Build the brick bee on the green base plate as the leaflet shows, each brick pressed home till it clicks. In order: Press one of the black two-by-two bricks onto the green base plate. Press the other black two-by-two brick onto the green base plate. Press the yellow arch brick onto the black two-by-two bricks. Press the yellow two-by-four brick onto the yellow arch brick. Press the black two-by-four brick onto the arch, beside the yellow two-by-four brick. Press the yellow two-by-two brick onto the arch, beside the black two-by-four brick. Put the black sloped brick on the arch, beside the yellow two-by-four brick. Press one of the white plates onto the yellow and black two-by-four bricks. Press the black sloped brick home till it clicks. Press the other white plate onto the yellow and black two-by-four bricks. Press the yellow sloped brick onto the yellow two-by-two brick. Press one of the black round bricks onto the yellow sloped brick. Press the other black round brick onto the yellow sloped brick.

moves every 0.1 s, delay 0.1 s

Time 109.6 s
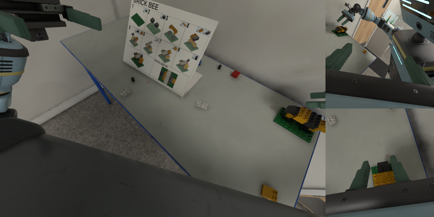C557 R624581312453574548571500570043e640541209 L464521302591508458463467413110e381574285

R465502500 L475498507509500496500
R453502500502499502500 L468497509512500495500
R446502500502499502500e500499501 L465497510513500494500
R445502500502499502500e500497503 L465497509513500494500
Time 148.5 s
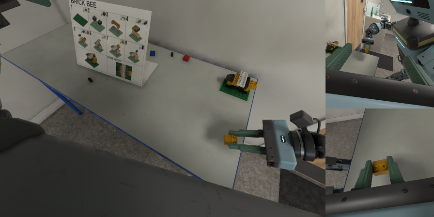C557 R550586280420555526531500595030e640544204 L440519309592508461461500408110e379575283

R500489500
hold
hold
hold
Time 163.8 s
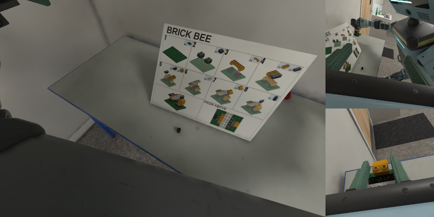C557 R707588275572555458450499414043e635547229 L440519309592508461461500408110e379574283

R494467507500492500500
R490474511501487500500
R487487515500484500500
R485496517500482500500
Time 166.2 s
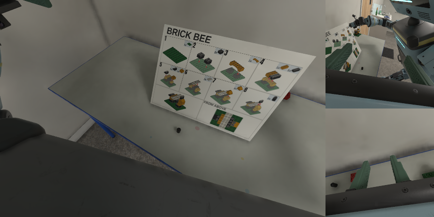C557 R659577320541555573587500451043e640541203 L440519309592508461461500408110e379575283

R466509527500481500500
R463512529500481500500
R460514530500481500500
R457515532500481500500
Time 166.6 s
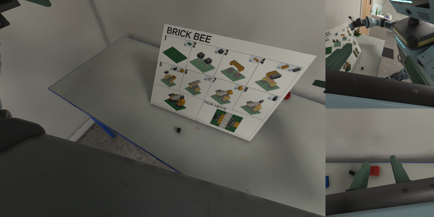C557 R645581331522554581597500474043e639542209 L440519309592508461461500408110e379575283

R457516533500481500500e495503529
R458518531500482500500
R462519529500484500500
R470522521500487500500
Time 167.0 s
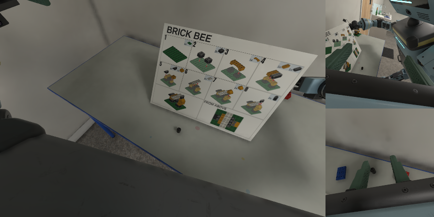C557 R625589346497554584600500504043e636545224 L440519309592508461461500408110e379574283

R483522512500492500500
R493517505
hold
hold
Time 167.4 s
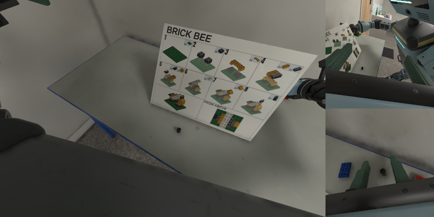C557 R621596349491554583599500511043e634548229 L440519309592508461461500408110e379574283

hold
R500512501
R499524501500499499500
R499527501e496508506
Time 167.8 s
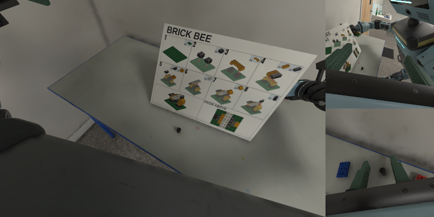C557 R621599350491554583599500511043e634548229 L440519309592508461461500408110e379574283

R500521501e496507505
R501512500e498504502
Re500501500
hold
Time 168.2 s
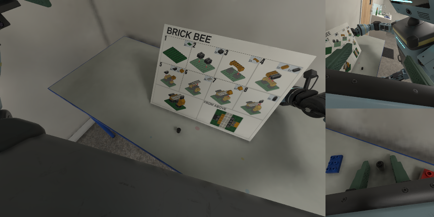C557 R621607350491554583599499512043e633552231 L440519309592508461461500408110e379575283

hold
R500500500500500500460
R500500500500500500460
R500500500500500500461
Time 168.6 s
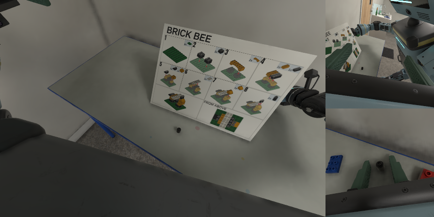C557 R621607350491554583599499512025e633552231 L440519309592508461461500408110e379574283

hold
hold
hold
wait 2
R500489500
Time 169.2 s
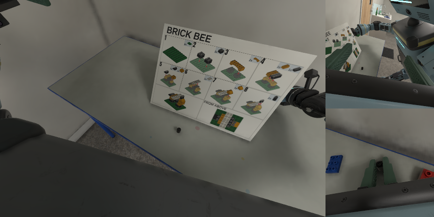C557 R621606350491554583599499512014e633552231 L440519309592508461461500408110e379574283

R500477500
R501466499500501500500
R503462495500503500500
R511465484500507501500
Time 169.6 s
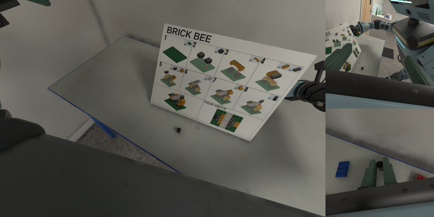C557 R621594349492554584600499510014e635547228 L440519309592508461461500408110e379574283

R519472474500510501500
R522479471500510500500
R520484472500508500500e507490471
R516488478500506500500
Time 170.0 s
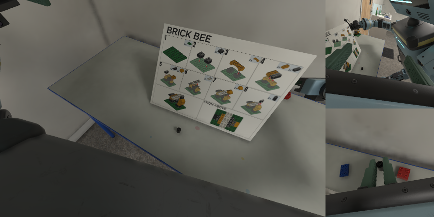C557 R629585339502554584600500497014e638545219 L440519309592508461461500408110e379574283

R512491484500504500500
R506496491
hold
hold
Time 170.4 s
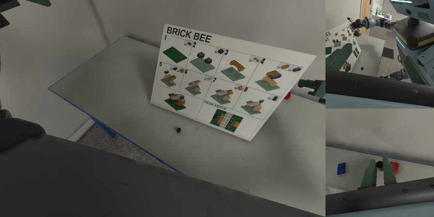C557 R633582333506554584600500492014e639542211 L440519309592508461461500408110e379574283

hold
B498498497
B493492488
B485485475
B478478464
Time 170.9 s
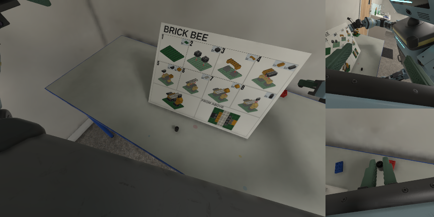C557 R633582333507555583600500492014e640542210 L440519309592507461461500408110e379574282

B472473455
B470470451
B469470450
B472472455
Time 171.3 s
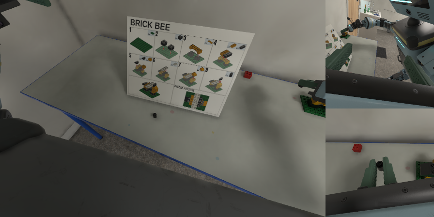C557 R633582333506554584600500492014e639542211 L440519309592508461461500408110e379574283

B477477462
B484483472
B491491484
hold
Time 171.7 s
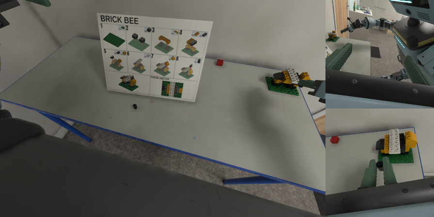C557 R633582333506554584600500493014e639542212 L440519309592508461461500408110e379575283

hold
hold
hold
hold
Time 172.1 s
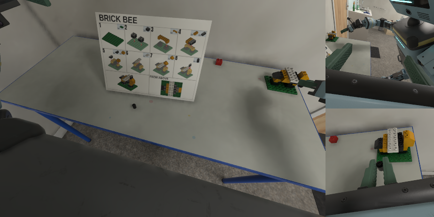C557 R633582333506554584600500492014e639542211 L440519309592508461461500408110e379574283

hold
hold
R509497507500502500500
R520493515500505500500
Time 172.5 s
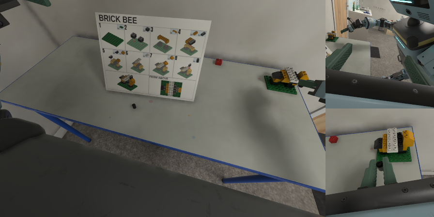C557 R634581334507554584600500491014e639542212 L440519309592508461461500408110e379574283

R529491522500507500500
R534490526500509500500
R535492527500509500500
R532497524500508500500
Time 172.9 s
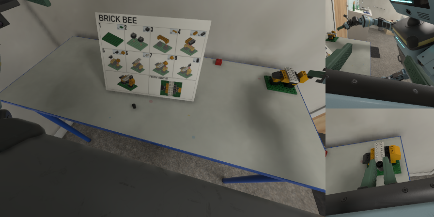C557 R648577344517555582598500480014e637542222 L440519309592508461461500408110e379574283

R523505517500506499500
R513511509500504499500
R505510503
hold
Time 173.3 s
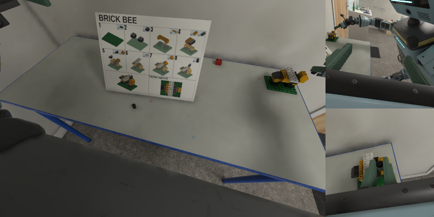C557 R654581349522555581597500474014e635544228 L440519309592508461461500408110e379574283

hold
hold
hold
R502502507e497498507
R503503515e494498516
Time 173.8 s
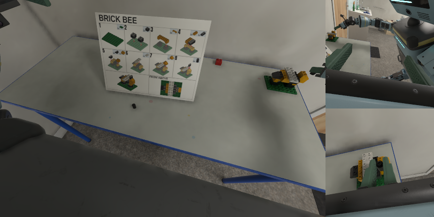C557 R655581350522555581597500474014e635544230 L440519309592508461461500408110e379575283

R504504519501500501500
R503505517
R503505512
R501506506
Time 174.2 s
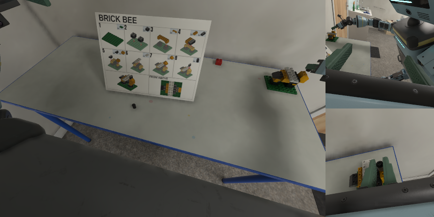C557 R656583357521554581597501474014e632545237 L440519309592508461461500408110e379574283

R501504502
hold
hold
hold
R500502499499499500500
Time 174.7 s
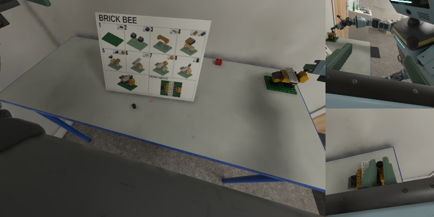C557 R656584358521554581597501474014e631545238 L440519309592508461461500408110e379574283

R500503499
R499504500
R499504500
R500503500499500500500
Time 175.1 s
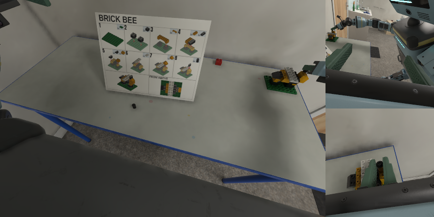C557 R656585358521555581597500475014e631546238 L440519309592508461461500408110e379574283

R501502500
R501502499
R500503498
R500506499
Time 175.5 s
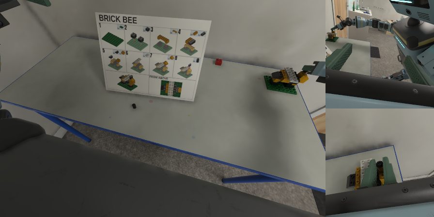C557 R656585358521555581597500475014e631546238 L440519309592508461461500408110e379574283

R500508500
R501508500498500500500
R501510499
R501511499
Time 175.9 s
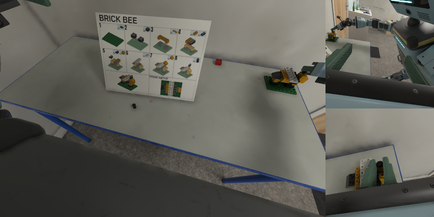C557 R656586358521555581597500475014e631546238 L440519309592508461461500408110e379574283

R500510499
R500507500
R500503500499500500500
R500502500
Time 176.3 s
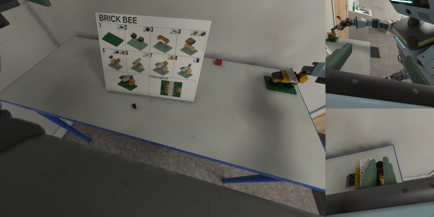C557 R656586358521555581597500475014e631546238 L440519309592508461461500408110e379574283

hold
hold
R500502500500500500527
hold
hold
